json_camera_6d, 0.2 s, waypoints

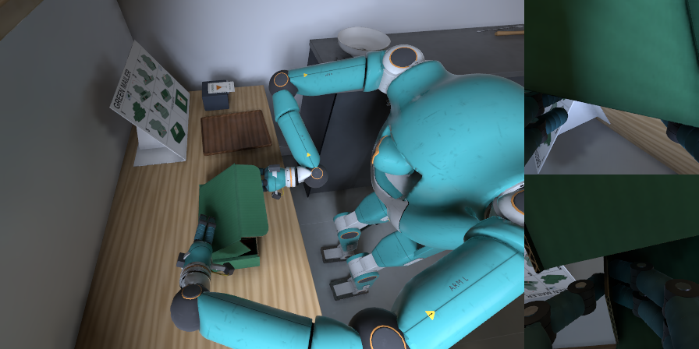R -77 17 736, -100 6 7, -1 66 -75, 0, tips 0 -10 144, 12 5 146, -12 6 146. L -162 159 644, -18 -30 94, -39 90 21, 74, tips 0 46 145, 12 -45 147, -12 -45 147. Base. Camera 1508, 0 -60 -80
{"right": {"position": [-0.077, 0.017, 0.736], "rotation": [0.095, 0.753, 0.652, -0.015, 0.656, -0.755], "gripper": 0.000, "thumb": [0.000, -0.010, 0.144], "index": [0.012, 0.005, 0.146], "middle": [-0.012, 0.006, 0.146]}, "left": {"position": [-0.162, 0.159, 0.644], "rotation": [0.903, 0.326, 0.279, -0.389, 0.897, 0.211], "gripper": 0.074, "thumb": [0.000, 0.046, 0.145], "index": [0.012, -0.045, 0.147], "middle": [-0.012, -0.045, 0.147]}, "base": [0.000, 0.000, 0.000]}

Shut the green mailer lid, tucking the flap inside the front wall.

{"right": {"position": [-0.078, 0.018, 0.736], "rotation": [0.100, 0.752, 0.651, -0.017, 0.656, -0.755], "gripper": 0.000, "thumb": [0.000, -0.011, 0.144], "index": [0.012, 0.007, 0.146], "middle": [-0.012, 0.008, 0.146]}, "left": {"position": [-0.162, 0.159, 0.645], "rotation": [0.902, 0.330, 0.278, -0.392, 0.896, 0.208], "gripper": 0.074, "thumb": [0.000, 0.046, 0.145], "index": [0.012, -0.045, 0.146], "middle": [-0.012, -0.045, 0.147]}, "base": [0.000, 0.000, 0.000]}
